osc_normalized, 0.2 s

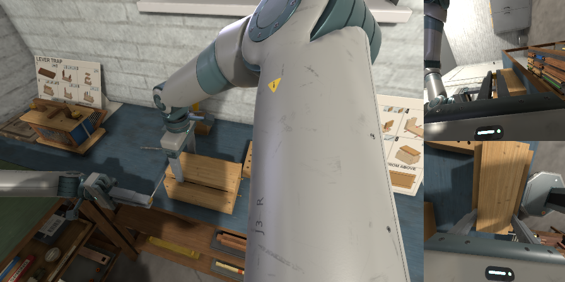R 600 56 111, 0 0 -100, -100 0 0, 94. L 455 123 97, 5 -100 0, 0 0 -100, 12. Base. Camera 226 -168 636, 67 24 -70, 30 -95 -4

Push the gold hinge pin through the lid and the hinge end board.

[0.000, 0.001, -0.006, 0.000, 0.000, 0.000, -0.32, 0.035, 0.002, -0.001, 0.000, 0.000, 0.000, 1.00, 0.000, 0.000, 0.000]
